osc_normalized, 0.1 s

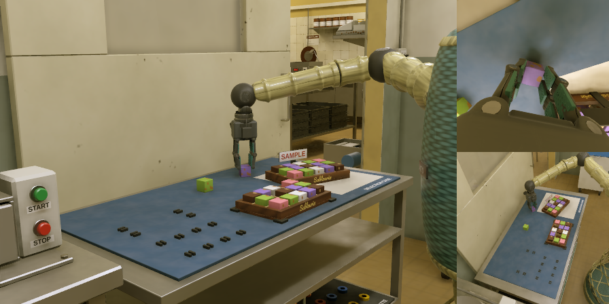R 637 -649 54, 0 0 -100, -95 -32 0, 35. Camera 444 1023 427, 14 -97 -19, -99 -14 -2

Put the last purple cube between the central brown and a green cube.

[-0.002, 0.010, 0.054, 0.001, 0.000, 0.014, 0.38]
